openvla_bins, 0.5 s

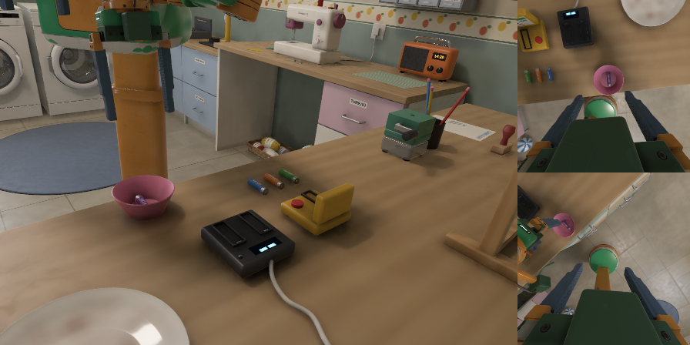R -344 -259 548, -8 89 46, -99 -12 6, 80. L -183 -100 555, 3 94 35, -80 23 -55, 80. Camera 350, 8 -89 -45

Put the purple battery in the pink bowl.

done
